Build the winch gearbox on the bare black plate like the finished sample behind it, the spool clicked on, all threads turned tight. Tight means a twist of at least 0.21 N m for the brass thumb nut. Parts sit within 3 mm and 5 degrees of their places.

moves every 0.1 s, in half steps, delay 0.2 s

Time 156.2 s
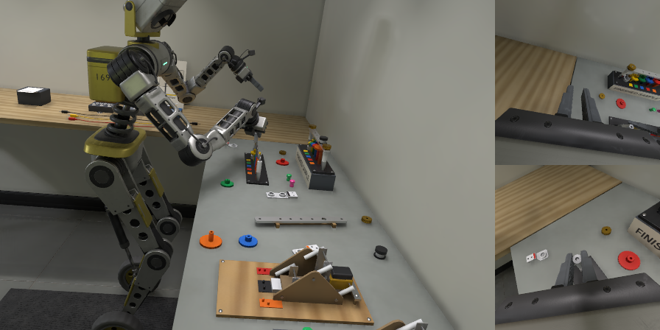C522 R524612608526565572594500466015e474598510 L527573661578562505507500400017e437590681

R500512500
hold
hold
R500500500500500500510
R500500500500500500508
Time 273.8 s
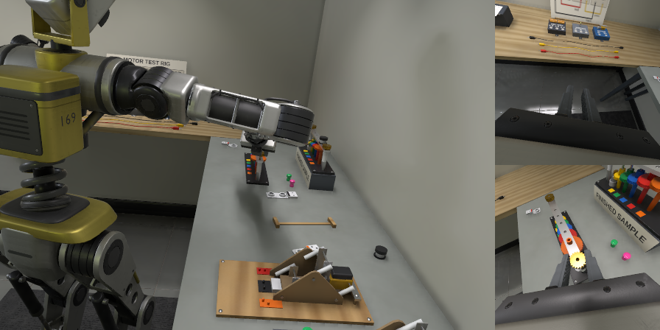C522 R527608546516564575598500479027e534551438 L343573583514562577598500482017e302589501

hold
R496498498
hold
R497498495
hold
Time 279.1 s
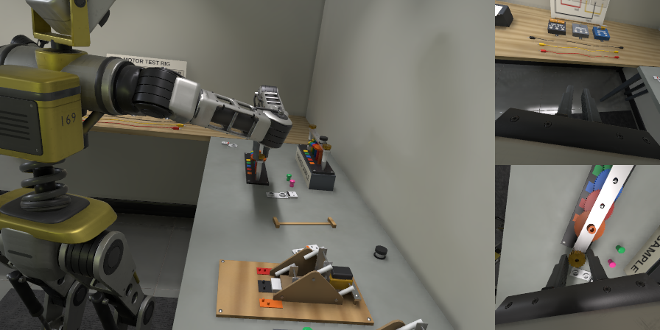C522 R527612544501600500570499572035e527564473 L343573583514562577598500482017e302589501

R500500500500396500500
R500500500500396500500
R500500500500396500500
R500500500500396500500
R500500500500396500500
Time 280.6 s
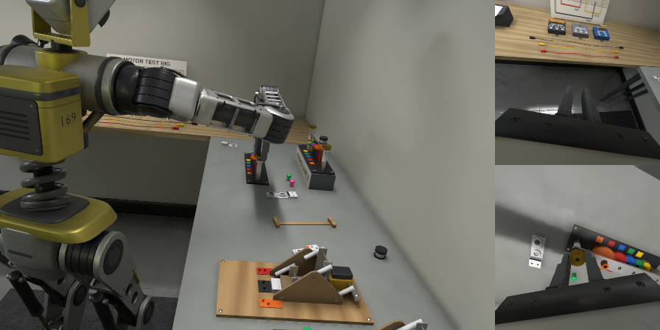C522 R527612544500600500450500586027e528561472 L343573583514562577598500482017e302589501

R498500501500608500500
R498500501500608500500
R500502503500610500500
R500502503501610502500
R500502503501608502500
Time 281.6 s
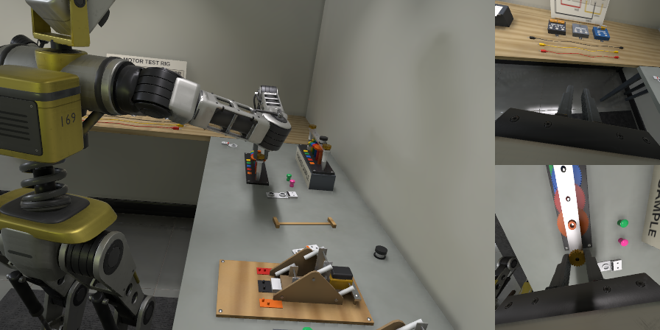C522 R527612544501600500600499503027e526566473 L343573583514562577598500482017e302589501

R501502504500608500500
R501502504501608502500
R502502503500610500500
R502502503500610500500
R502502503502610499500
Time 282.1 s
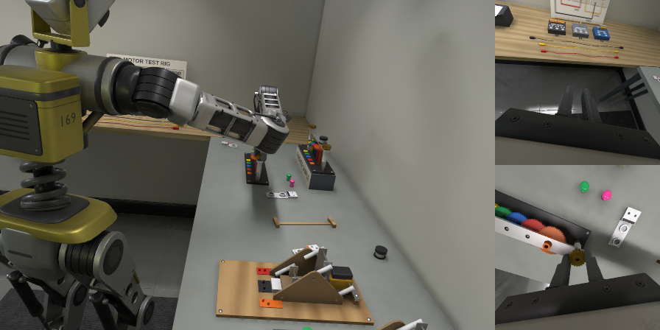C522 R526612544500600499553499415027e525568473 L343573583514562577598500482017e302589501

R502502503500610500500e492516503
R502504503500608500500
R502504503500608500500
R501504502500610500500
R503504500499610498500
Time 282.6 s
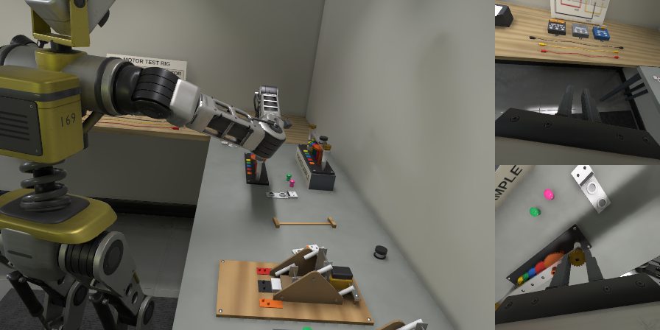C522 R526612544499600500455500411027e524572474 L343573583514562577598500482017e302590501

R503504500500602500500
R501504502500564500500
hold
hold
hold
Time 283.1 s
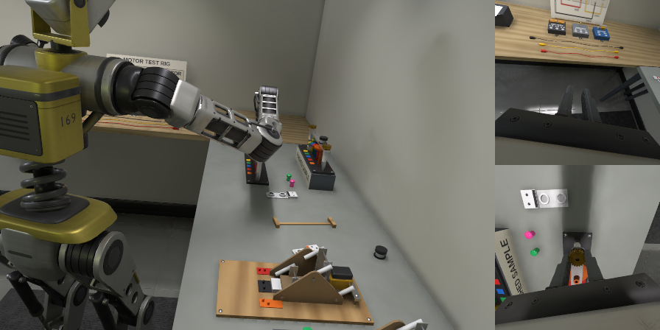C522 R527612544500600500404500471027e522574475 L343573583514562577598500482017e302589501

R500504500500454500510
R500504500500408500508
R500504500500392500500
R503500500500392500500e504492499
R502498499500392500500
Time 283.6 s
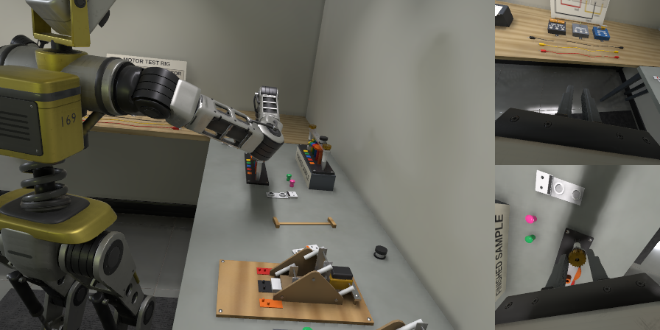C522 R526613545500600500426500433035e523573474 L343573583514562577598500482017e302590501

R500500500500392500500
R500498500502392499500
R500498500502392499500
R500500500500392500500
R500500500500392500500
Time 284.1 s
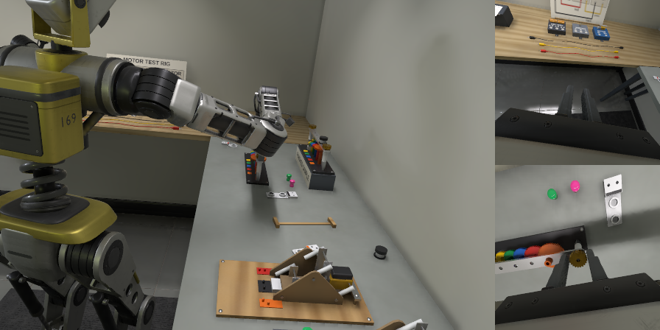C522 R527612544500600500519500402035e524570474 L343573583514562577598500482017e302590501

R500500500500394500500
R500500500500394500500
R500500500500392500500
R500500500500392500500
R500500500500392500500
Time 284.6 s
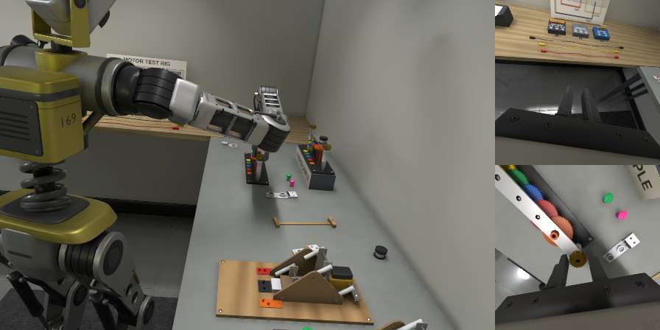C522 R527612544500600500594500465035e526567473 L343573583514562577598500482017e302590501

R500500500500392500500
R500500500501392502500
R500500500501392502500
R500498500500392500500
R500498500500392500500
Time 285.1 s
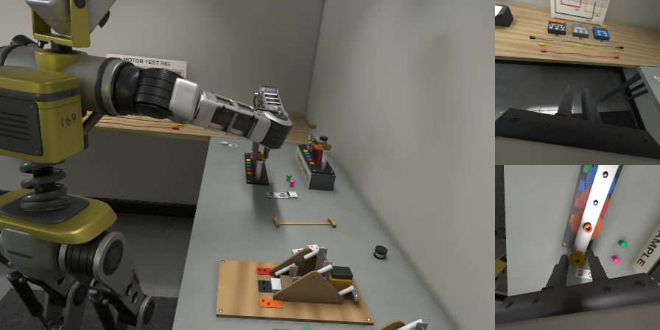C522 R527612544500600500578500562035e527565473 L343573583514562577598500482017e302590501

R500500500500394500500
R501500502500394500500
R501500502500392500500
R500500500500392500500
R499500498500392500500
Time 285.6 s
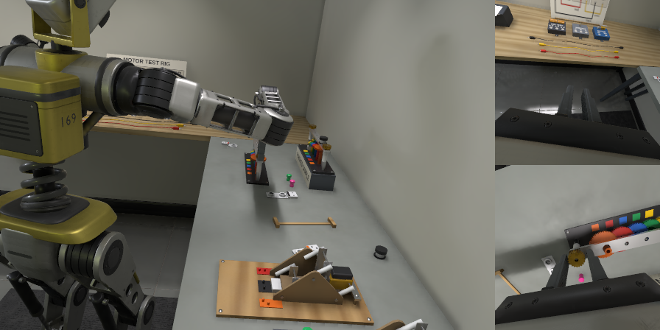C522 R527612545500600500488500599035e527562473 L343573583514562577598500482017e302590501

R500500500500392500500
R500500500500392500500
R500500500500408500465
R500500500500484500500
R500500500500566500500
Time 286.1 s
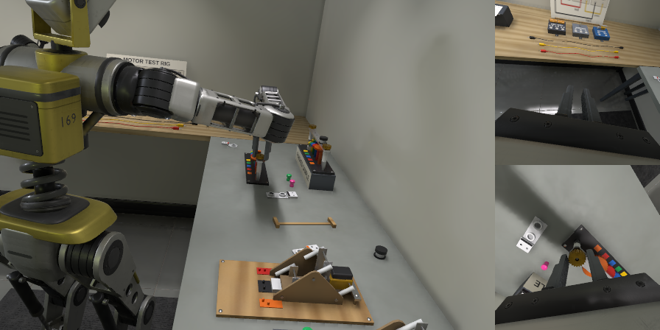C522 R527612544500600500409500542032e528561473 L343573583514562577598500482017e302590501

R500500500500602500500
R498500501500608500500
R498500501500608500500
R498500501500608500500
R498500501500610500500
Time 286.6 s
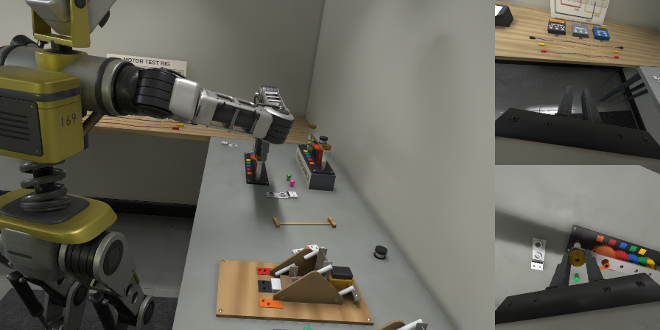C522 R527612544500600500455500589027e528561472 L343573583514562577598500482017e302590501

R498500501500610500500
R500500503500608500500
R500500503500608500500e493516505
R500500503500610500500
R500500503500610500500
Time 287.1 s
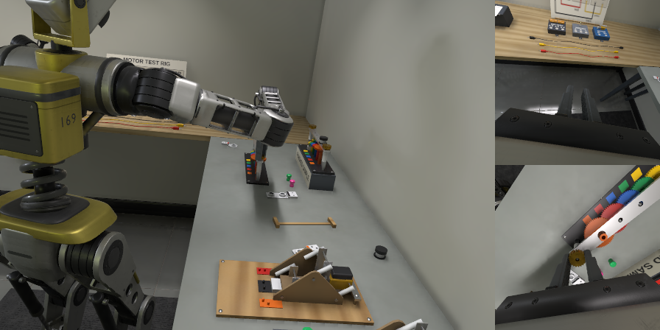C522 R527612544500600500554500584027e527563472 L343573583514562577598500482017e302590501

R500500503500608500500
R500500503500608500500
R501500504500608500500
R501500504500610500500
R501500504500610500500
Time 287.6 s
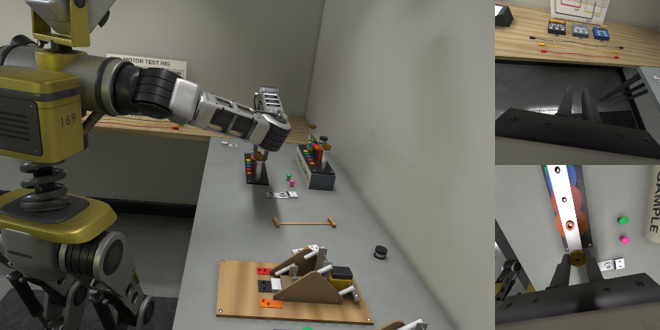C522 R527612544500600500600500497027e526566473 L343573583514562577598500482017e302590501

R501500504500608500500
R501500504500608500500
R502500503500610500500
R502500503500610500500
R502500503500610500500
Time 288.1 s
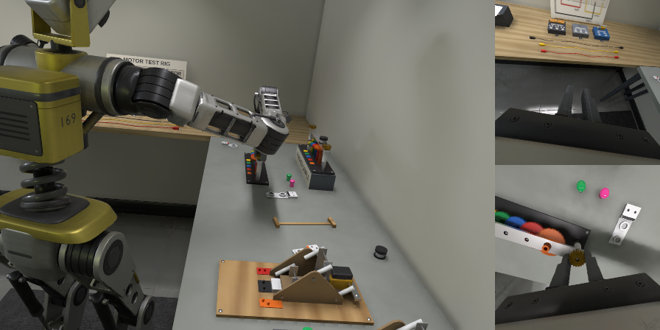C522 R526612544500600500548500413027e525569473 L343573583514562577598500482017e302590501

R502500503500610500500
R502500503500608500500
R501500502500608500500
R501500502500610500500
R501500502500610500500e487520506
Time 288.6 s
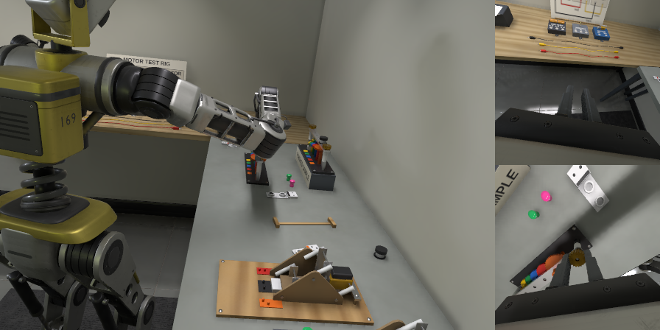C522 R526612544500600500449500414027e524571474 L343573583514562577598500482017e302590501

R501500502500602500500
R501500502498562501500
R500500500498522501500
R500500500500504500500
hold
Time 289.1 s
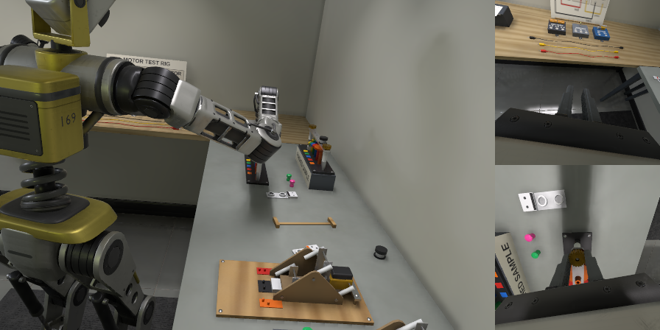C522 R527612544500600500403500476027e521575475 L343573583514562577598500482017e302589501

hold
R500500500500454500510
R500500500500408500508
R500500500500392500500
R500500500500390500500
R502500499500390500500
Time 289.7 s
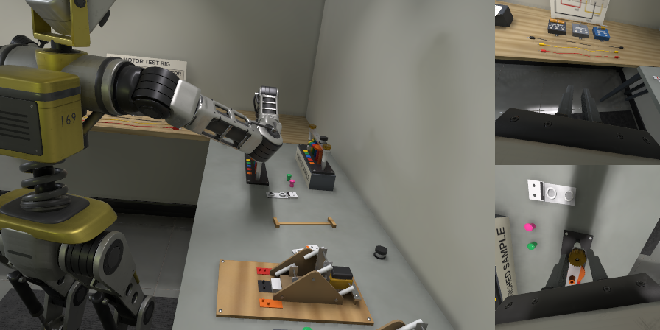C522 R527612544500600500416500446035e522574474 L343573583514562577598500482017e302589501

R500500500500392500500
R500500500500392500500
R501500502500392500500
R500500500501392502500
R500500500501392502500
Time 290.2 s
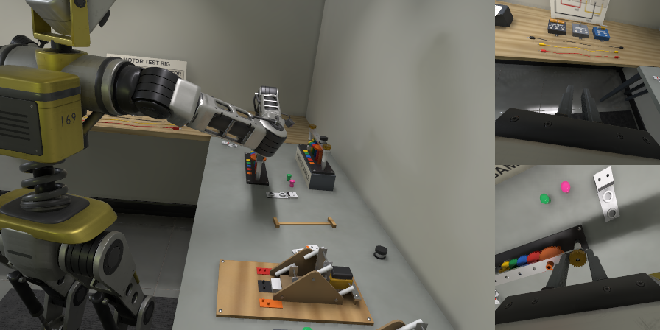C522 R527612544500600500504499400035e524570474 L343573583514562577598500482017e302589501

R500500500502390499500
R500500500502390499500
R500500500500392500500
R500500500500392500500
R500500500500392500500
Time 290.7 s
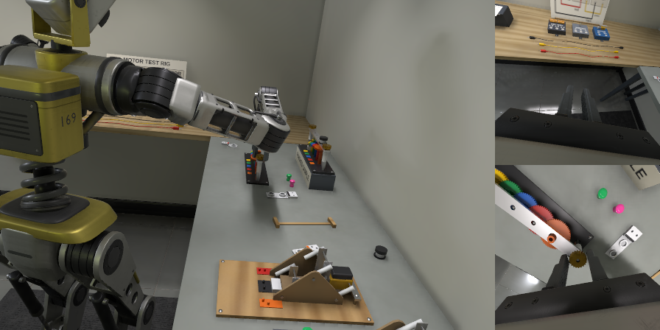C522 R527612544500600500588500453035e526567473 L343573583514562577598500482017e302589501

R500498500500392500500
R500500500500392500500
R500500500500390500500
R500500500500390500500
R500500500500392500500
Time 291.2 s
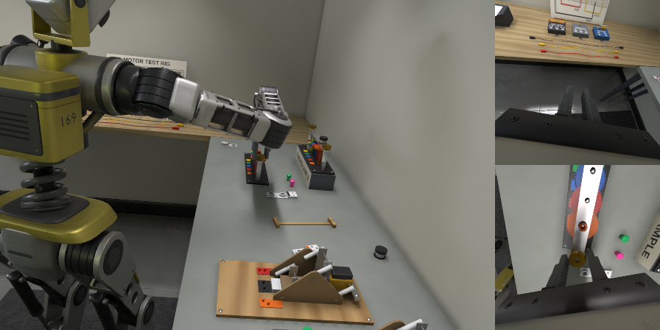C522 R527612544500600500586500551035e527564473 L343573583514562577598500482017e302589501

R500500500500392500500
R501498502500392500500
R500500500500392500500
R500500500500390500500
R500500500500390500500
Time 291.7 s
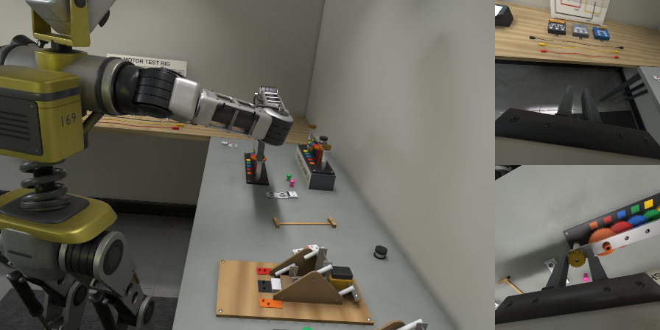C522 R527612545501600500500500600035e527562473 L343573583514562577598500482017e302589501

R500500500500392500500
R500500500500392500500
R500500500500406500465
R500500500500482500500
R500500500500566500500
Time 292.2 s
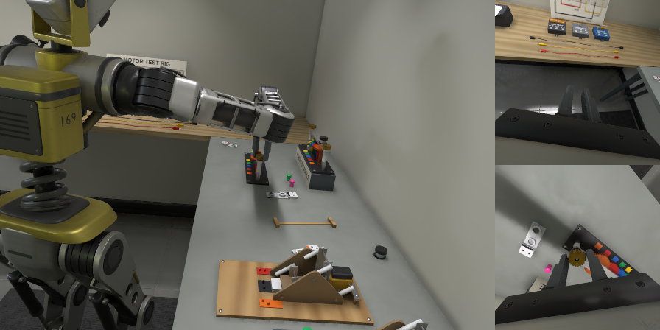C522 R527612544500600500414500551035e528561472 L343573583514562577598500482017e302589501

R500500500500602500500
R498500501500608500500
R498500501500610500500
R498500501501610502500
R498500501501608502500e496516501
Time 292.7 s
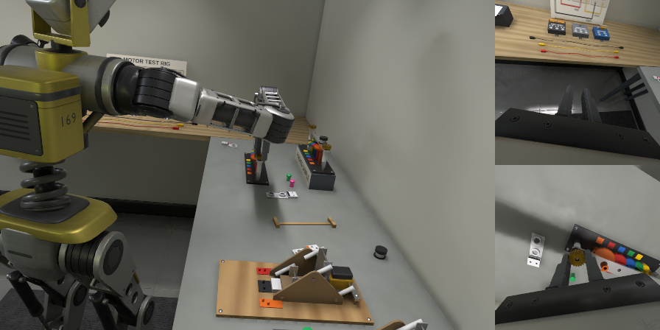C522 R527612544501600500446500584027e528561472 L343573583514562577598500482017e302589501

R498500501501608502500
R497500502500608500500
R498500504500608500500
R498500504501610502500
R498500504501610502500
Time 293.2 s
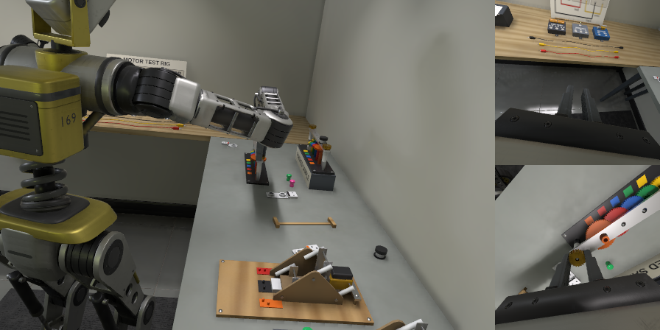C522 R527612544501600500545500589027e527564472 L343573583514562577598500482017e302589501

R498500504501608502500
R499502506500608500500
R499502506500610500500
R501502504502610499500
R501502504502608499500
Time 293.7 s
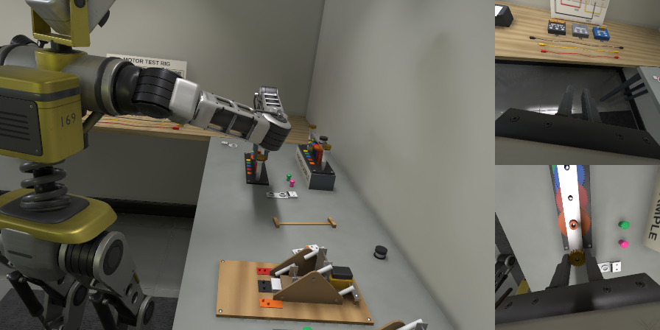C522 R527612544500600499600500507027e526566473 L343573583514562577598500482017e302589501

R501502504502608499500
R501502504502610499500
R502502503502610499500
R502502503502610499500
R502502503500608500500
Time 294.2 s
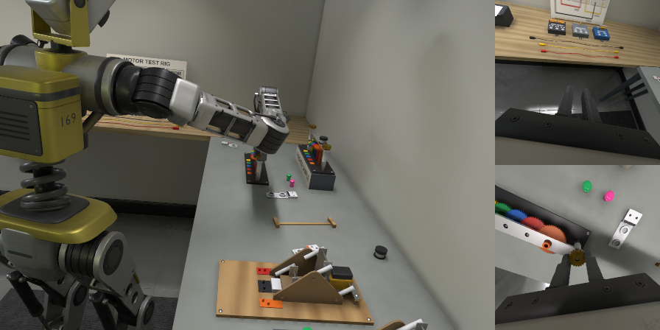C522 R526612544500600499557500418027e525568473 L343573583514562577598500482017e302589501

R502502503500608500500
R504502502499610498500
R504502502499610498500
R503502500500610500500
R503502500500610500500e489520505
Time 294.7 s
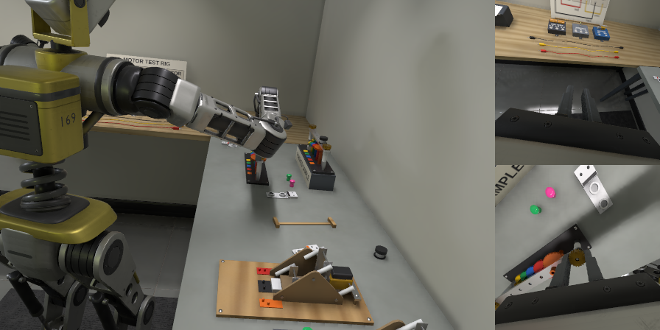C522 R526613544500600500458500409027e524571474 L343573583514562577598500482017e302589501

R503502500500602500500
R502502499500562500500
R502502499500522500500
hold
hold
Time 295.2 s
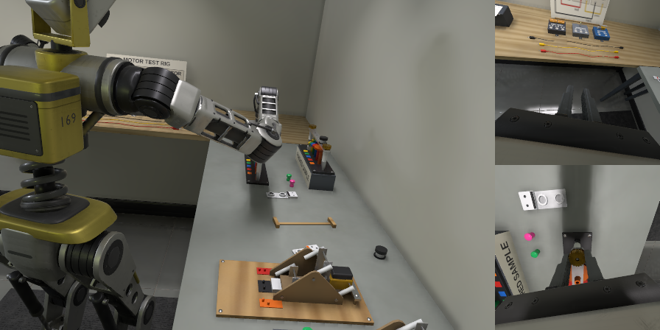C522 R527613544500600501403500475027e522575474 L343573583514562577598500482017e302590501

R500502500500454500510
R500502500500408500508
R502502499500392500500
R501498502500390500500
R500498500500390500500
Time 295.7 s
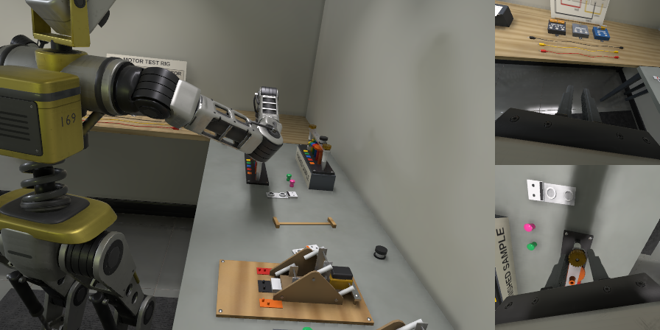C522 R527613544500600500416500446035e523574474 L343573583514562577598500482017e302590501

R500500500500392500500
R500500500500392500500
R500500500500392500500
R500500500500390500500
R500500500502390499500
